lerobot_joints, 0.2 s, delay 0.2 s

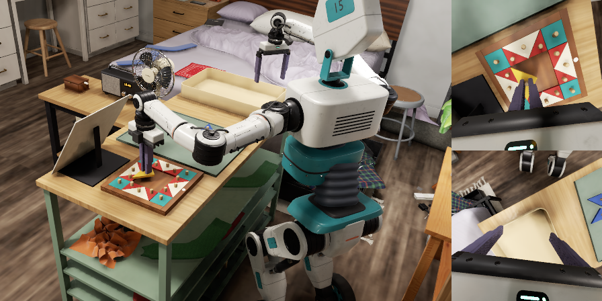R joints 107 11 -87 60 -79 104 -129, 544 -70 961, 0 0 -100, 0 100 0, 128. L joints 86 115 -81 101 -87 95 -82, 224 619 831, 0 0 -100, -93 -37 1, 10. Torso joints 230. Base. Camera -965 1003 1687, 74 -43 -52, -46 -89 8
{"right_j1.pos": 106.9, "right_j2.pos": 11.2, "right_j3.pos": -86.8, "right_j4.pos": 59.9, "right_j5.pos": -78.6, "right_j6.pos": 103.8, "right_j7.pos": -129.4, "right_grip.pos": 100, "left_j1.pos": 86.0, "left_j2.pos": 114.7, "left_j3.pos": -81.3, "left_j4.pos": 101.1, "left_j5.pos": -87.3, "left_j6.pos": 94.9, "left_j7.pos": -81.8, "left_grip.pos": 8, "t1.pos": 229.6, "forward.pos": 0.0, "left.pos": 0.0, "turn_left.pos": 0.0}

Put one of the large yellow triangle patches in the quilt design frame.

{"right_j1.pos": 106.9, "right_j2.pos": 11.2, "right_j3.pos": -86.8, "right_j4.pos": 59.9, "right_j5.pos": -78.6, "right_j6.pos": 103.8, "right_j7.pos": -129.4, "right_grip.pos": 100, "left_j1.pos": 85.4, "left_j2.pos": 114.8, "left_j3.pos": -84.0, "left_j4.pos": 101.0, "left_j5.pos": -87.6, "left_j6.pos": 91.2, "left_j7.pos": -81.7, "left_grip.pos": 0, "t1.pos": 229.7, "forward.pos": -0.2, "left.pos": 0.0, "turn_left.pos": 0.0}
